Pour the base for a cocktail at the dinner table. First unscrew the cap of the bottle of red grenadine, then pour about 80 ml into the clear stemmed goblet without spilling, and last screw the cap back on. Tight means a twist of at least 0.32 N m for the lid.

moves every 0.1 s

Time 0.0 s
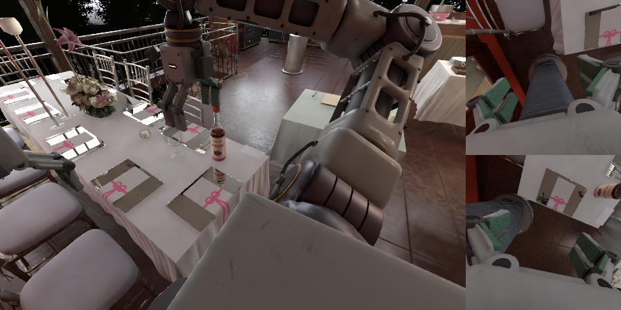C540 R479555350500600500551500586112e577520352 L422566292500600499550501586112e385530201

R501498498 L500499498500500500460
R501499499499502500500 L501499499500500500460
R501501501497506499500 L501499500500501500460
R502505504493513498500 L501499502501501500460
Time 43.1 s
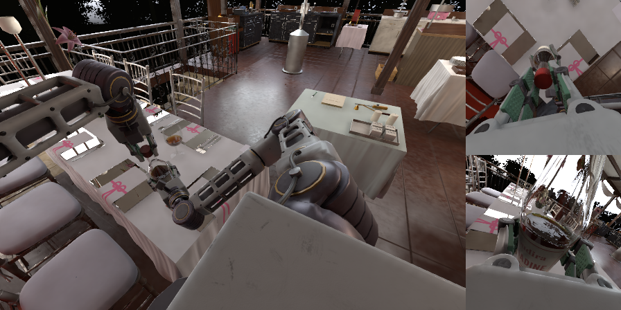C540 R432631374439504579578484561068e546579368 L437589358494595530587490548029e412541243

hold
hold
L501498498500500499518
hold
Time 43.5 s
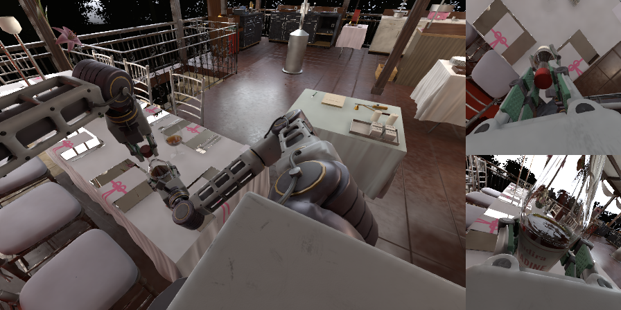C540 R432631373439504579578484561068e546579368 L437589359495595530587490548033e413541243

hold
hold
L500496497501500500523
L501491495
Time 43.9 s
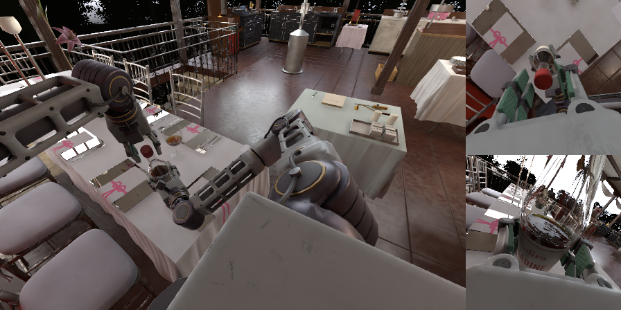C540 R432631373439504579578484561068e546579368 L437589358495595530587489548056e412541243

L501482492
L502471487
R502496500 L499465481
R504496503500501500500 L494467471
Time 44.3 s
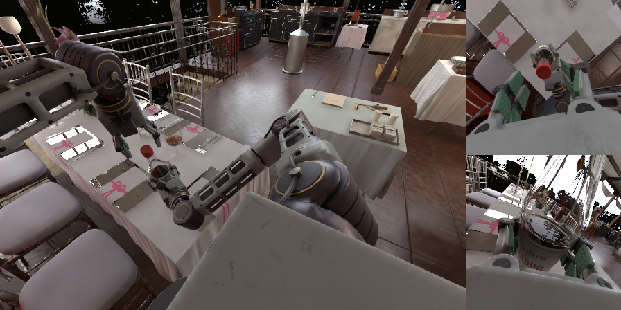C540 R432631374439504579578484561068e547579368 L437579354495595531587489548070e410536240

R507496508499500500500 L490473464
R512495515499500500500 L487482463
R518495524498500499500 L488488467
R524496532497500499500 L491492473
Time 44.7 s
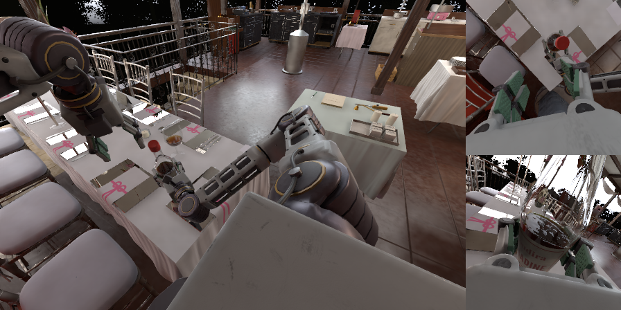C540 R437631381439506579578485561068e553575368 L432572341495595531587489548070e400532229

R529496538495500500500 L494494479
R532496542494500499500 L496496485
R532495542494500499500 L498497491
R532495542494500499500 L499497495
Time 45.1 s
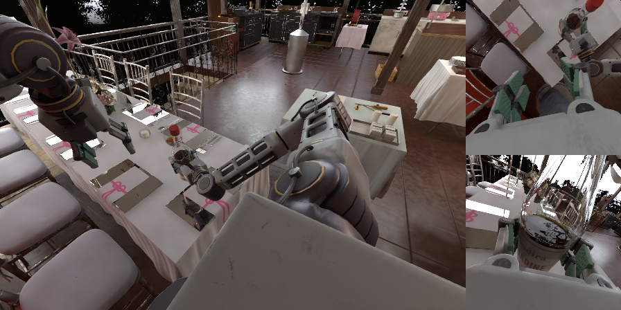C540 R449632398438514578577490563068e566564365 L430570335495595531587489548070e396532223

R531495542493500499500
R532495543493500499500 L500498497
R532495542493500499500
R532495542494500499500
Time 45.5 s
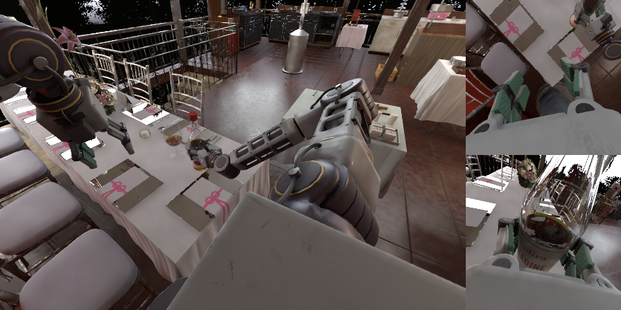C540 R461632417438523575576496565068e575554361 L430570335495595531587489548070e396532223

R532494542495500499500
R532496542495500499500e511494493
R530499540496500499500
R526505534
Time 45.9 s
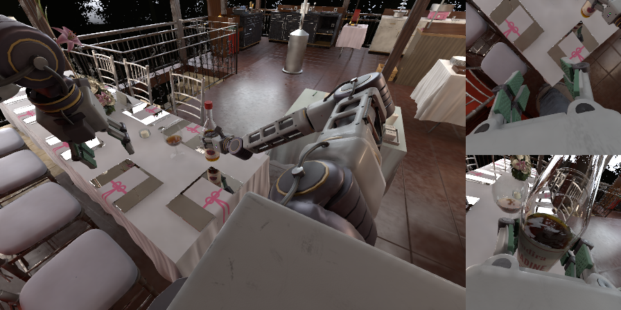C540 R473633435437530572576500566068e580550358 L430570335495595531587489548070e396532223

R520512524
R510516510
R503514501
R500509497
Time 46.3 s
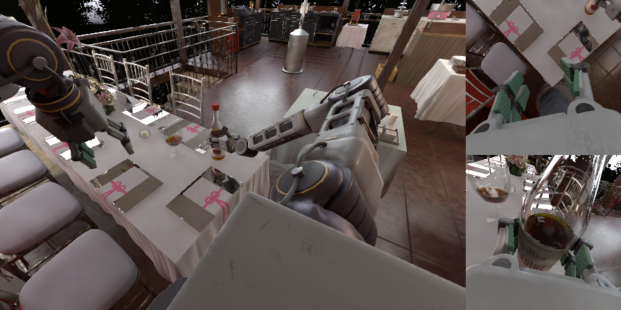C541 R478640442438530572576500565068e577553359 L429570334495595531587489548070e396532223

R501503498
R501501498
R501502498
hold
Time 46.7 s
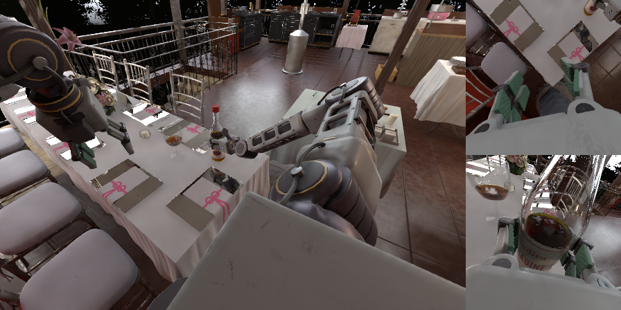C540 R478641443438530572576500565068e576554361 L429570335495595531587489548070e396532224

hold
hold
hold
hold
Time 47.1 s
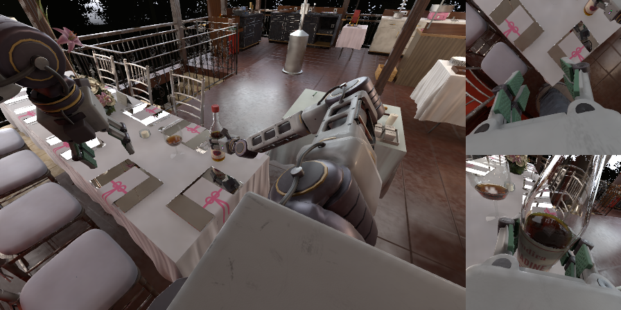C540 R478641443438531572576500565068e576554361 L429570335495595531587489548070e396532224

hold
L500499500
hold
hold
